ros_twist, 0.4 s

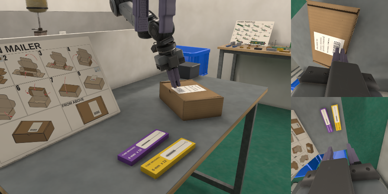R 444 -249 1077, 0 0 -100, 95 -30 0, 46. L 380 159 849, 23 19 -95, -73 -61 -30, 5. Base. Camera 605 -663 1099, -37 87 -34, 92 39 1

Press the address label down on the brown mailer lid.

right_twist: {linear: {x: 0.000, y: 0.000, z: 0.000}, angular: {x: 0.00, y: 0.00, z: 0.00}}
right_gripper: {position: 0.046}
left_twist: {linear: {x: 0.036, y: 0.032, z: -0.015}, angular: {x: -0.39, y: 0.49, z: 0.00}}
left_gripper: {position: 0.000}
cmd_vel: {linear: {x: 0.000, y: 0.000}, angular: {z: 0.000}}
